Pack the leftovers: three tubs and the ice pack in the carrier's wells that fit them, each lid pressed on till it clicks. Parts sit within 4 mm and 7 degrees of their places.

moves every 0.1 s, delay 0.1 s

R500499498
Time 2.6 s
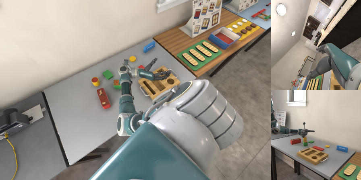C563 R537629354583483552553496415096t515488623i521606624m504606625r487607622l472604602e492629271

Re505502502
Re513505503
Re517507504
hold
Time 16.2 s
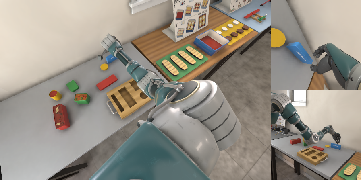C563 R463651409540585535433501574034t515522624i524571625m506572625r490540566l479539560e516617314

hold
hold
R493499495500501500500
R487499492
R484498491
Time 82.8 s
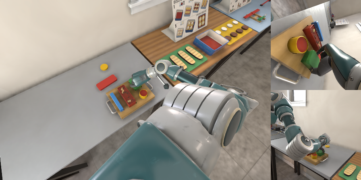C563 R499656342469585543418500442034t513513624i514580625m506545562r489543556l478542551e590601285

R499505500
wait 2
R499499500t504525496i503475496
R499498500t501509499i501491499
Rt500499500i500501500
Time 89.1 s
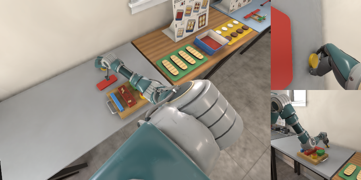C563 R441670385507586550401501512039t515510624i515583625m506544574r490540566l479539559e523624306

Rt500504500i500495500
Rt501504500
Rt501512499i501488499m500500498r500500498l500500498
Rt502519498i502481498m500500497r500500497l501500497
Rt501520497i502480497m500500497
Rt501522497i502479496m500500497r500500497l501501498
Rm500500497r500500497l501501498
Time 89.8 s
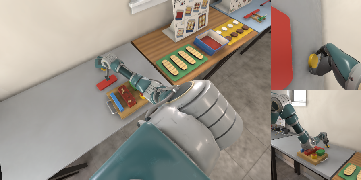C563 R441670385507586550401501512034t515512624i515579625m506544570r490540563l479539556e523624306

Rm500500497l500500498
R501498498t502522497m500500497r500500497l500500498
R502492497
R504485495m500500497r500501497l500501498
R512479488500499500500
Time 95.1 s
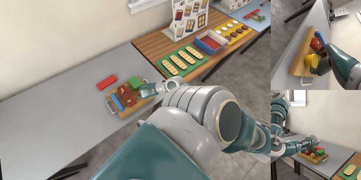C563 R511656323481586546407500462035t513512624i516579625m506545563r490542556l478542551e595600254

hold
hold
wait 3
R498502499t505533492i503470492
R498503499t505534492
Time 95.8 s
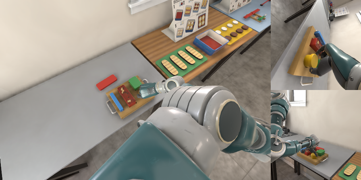C563 R511655323481586546407500462035t514512624i516579625m506545563r490542556l478542551e595600255

R498503499
R498504500
hold
R498504500
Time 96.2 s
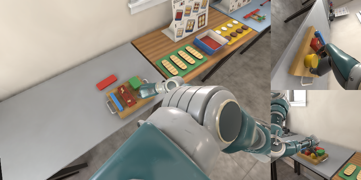C563 R511656323481586547407500462035t514512624i515578625m506545563r490542556l478542551e595600255

R498505500
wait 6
R499505500
hold
Rt507534493
R498505499
hold
hold
R498505500
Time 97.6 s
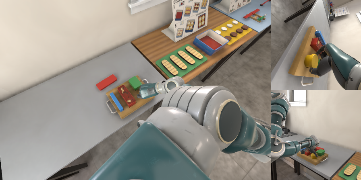C563 R511656324481586547407500462035t514511624i515578625m506545563r490542556l478542551e595600255

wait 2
R498499500t505528495i502476495
R498498500t502511499i500491499
R498499500t499500500i500501500
Rt499499500
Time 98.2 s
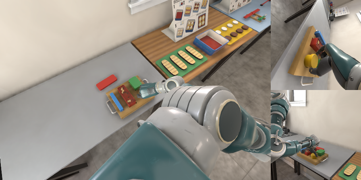C563 R511656323481587546407500462036t515510624i514578625m506545563r490542556l478542551e595600255

Rt499499500i500502500
Rt500499500
Rt500496500i500505500m500500501r500500501l500500501
R499497500t500495500i500507500m500499505r500498503l500500502
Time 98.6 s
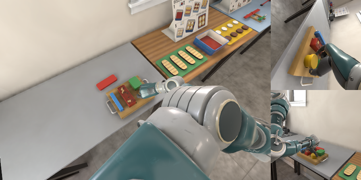C563 R511656323481587546407500462040t514508624i514581625m506545563r490542556l478542551e596599255

R499491500501500500500t501494500i501508500m500500506r500498506l500499503
R493484502501502500500t501497500m500500506r500500504l501498505
R481477507500505500500t501500500m500500506r500500503
R471478512500509500500m500499505r500500502l500500503
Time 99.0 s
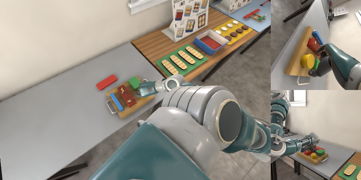C563 R509651324482586547407500464049t515502624i515589625m506544570r490541562l478540556e596599255

R465486514500514500500r500500502l500500502
R463494515499517500500r500500502e462542508
R464499514499519500500r500500502e454544504
R466501513500519500500l500500501e451540501
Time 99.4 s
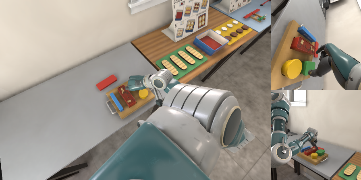C563 R495646330492587549401500485048t515503624i515589625m506543574r490541564l478540558e585612260

R468501513500518500500r500500502e449536499
R469502513500518500500r500499501e447531498
R470503512500519500500l501499501e448525500
R470503512500519500500e456518507
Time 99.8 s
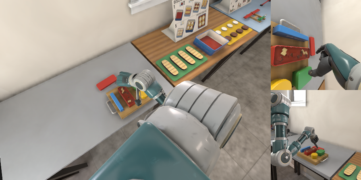C563 R483647336507587549401500513048t515503624i515589625m506543574r490540566l478540559e563628260

R471502512500518500500e464512516
R472502512499518500500e469508521
R471502512499518500500e469506524
R470503513500518500500e468504526
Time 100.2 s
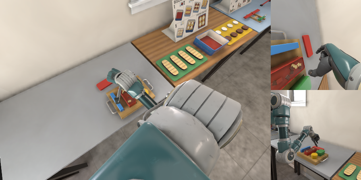C563 R471648342520587544408501540048t515503624i515589625m506543574r490540566l479539560e546634266

R469504513500518500500e468502527
R469506513500518500500e467499528
R469509513500518500500e467497528
R470514512500518501500e469495527
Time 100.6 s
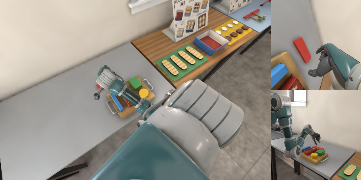C563 R459651348532587537423501563048t515503624i515589625m506543574r490540566l479539560e532635277

R473521511500516501500e475493525
R480524508500512501500e484493522
R491522504e497494518
R498516500e505496512
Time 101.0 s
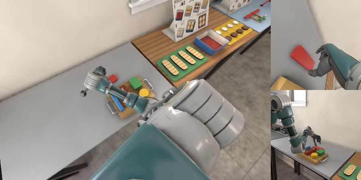C563 R449660352538588529438501578048t515503624i515589625m506543574r490540566l479539560e521632287

R501508498500500500500e504498506
R500501498
hold
hold
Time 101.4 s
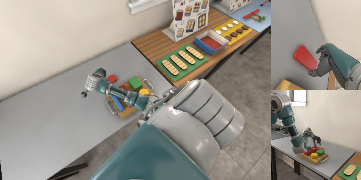C563 R449663352538588529438501578048t515503624i515589625m506543574r490540566l479539560e522631291

hold
hold
hold
R501499498
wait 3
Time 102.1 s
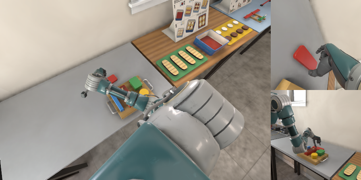C563 R449663352538588529438501578048t515503624i515589625m506543574r490540566l479539560e523631290

R500506498
R501512498
R501514498
R500513498
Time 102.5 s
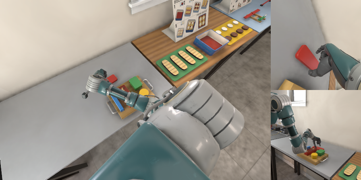C563 R450666352538588529438501578048t515503624i515589625m506543574r490540566l479539560e523632290

R500508498
hold
hold
R500500499t500503500i500495500
R500502499t500505500i500493500
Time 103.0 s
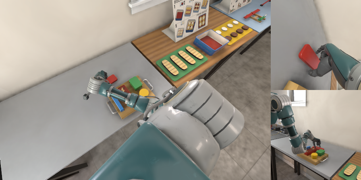C563 R450669352538588529438501578048t515503624i515589625m506543574r490540566l479539560e523632289

Rt500505500i500493500
Rt500505500i500494500
Rt500504500i500494500
Rt500504500i500495500
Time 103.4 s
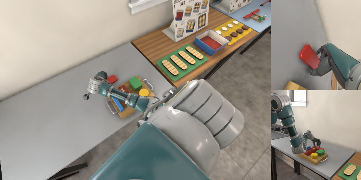C563 R450670352538588529438501578039t515509624i515582625m506543574r490540566l479539560e523632289

hold
Rt501512499i501489499m500500498r500501498l500501498
Rt501519498i501482497m500500497r500500497l501500497
Rt501520498i502480497m500500497r500500497l501500497
Rt501521497i502478496m500500497r500500497l501500497
Rt501522497m500500497r500500497
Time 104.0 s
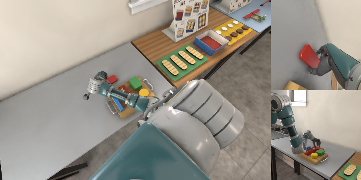C563 R450670352538588529438501578035t515511624i515579625m506543571r490540563l479539557e523632289

Rm500500497r500500497l500500498
Rm500500497r500500497l500500498
R500498499
R500491498m500500497r499501497l500501498
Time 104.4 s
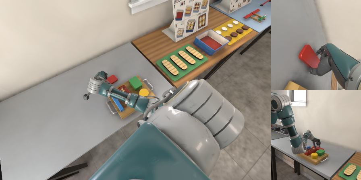C563 R450670352538588529438501578035t515511624i515578625m506543567r491540560l479539554e523632289

R500483498500499500500
R502473497500496500500
R505467495500492500500m500501498r500501499l500501499
R508469492500487500500
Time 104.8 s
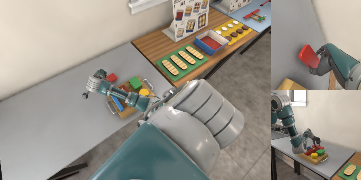C563 R450663351537588530436501577035t515511624i515578625m506543564r490540557l479540552e524632290

R510475490500483500500
R512480489500481500500r500502499l500501499
R514483488500481500500
R515487486500481500500
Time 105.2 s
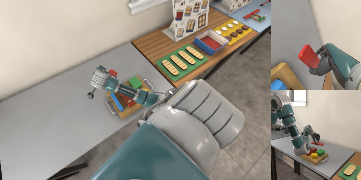C563 R453652348529588538420501560036t515511624i515578625m506544563r490542556l478542551e535630294

R515490485500481500500
R516492485500481500500
R517494486500482500500
R517496486499482500500
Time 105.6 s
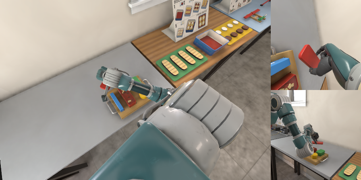C563 R459647343517588545406501534036t515511624i515578625m506544563r490543556l478542551e551625297

R516498486499481500500
R516499486500481500500
R517499485500481500500
R518499485500481500500
